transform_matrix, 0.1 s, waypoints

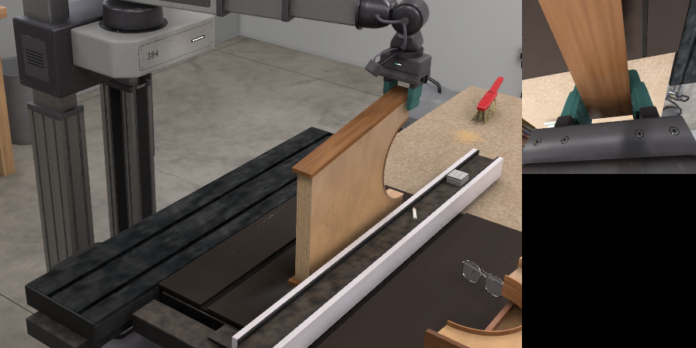R 694 156 296, 0 1 -100, -100 2 0, 44. Camera 1439 -1342 955, -53 71 -46, 79 61 2
matrix: -0.021 -1.000 0.002 0.694 -1.000 0.021 0.011 0.156 -0.011 -0.002 -1.000 0.296; gripper: 0.044

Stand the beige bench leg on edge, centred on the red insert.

matrix: -0.022 -1.000 -0.002 0.694 -1.000 0.022 0.013 0.157 -0.012 0.002 -1.000 0.297; gripper: 0.043
